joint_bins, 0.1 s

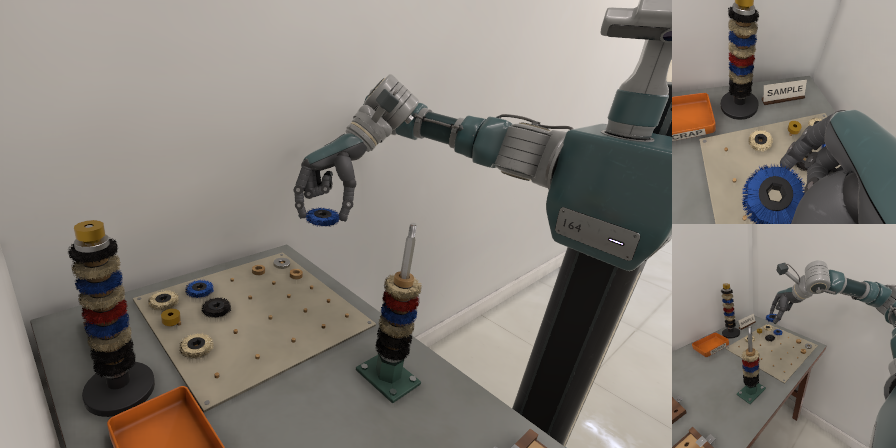R joints 105 78 -87 126 -115 80 -83, 507 -271 247, 27 32 -91, 76 -65 0, 35, tips 16 12 124, 15 79 126, 6 45 63, -10 43 57, -22 41 52. Torso joints 590. Base. Camera 922 235 535, -60 -68 -43, -77 64 8

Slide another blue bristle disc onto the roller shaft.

132 117 133 131 133 140 138 52 128 128 128 128 128 128 128 128 128 128 128 128 128 128 128 128 128 128 128
